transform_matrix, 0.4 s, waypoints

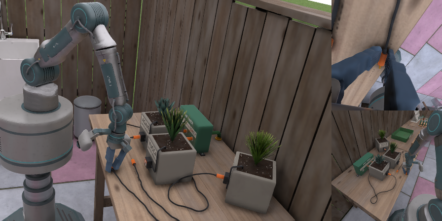R 189 -427 832, -14 1 -99, -99 0 14, 14. Base. Camera -322 -1451 1646, 54 73 -42, 83 -54 12
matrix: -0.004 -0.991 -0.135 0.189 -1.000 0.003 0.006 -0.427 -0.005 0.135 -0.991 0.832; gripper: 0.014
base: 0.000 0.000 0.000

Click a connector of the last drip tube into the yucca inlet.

matrix: -0.009 -0.990 -0.141 0.189 -1.000 0.008 0.009 -0.428 -0.008 0.141 -0.990 0.842; gripper: 0.000
base: 0.000 0.001 0.000
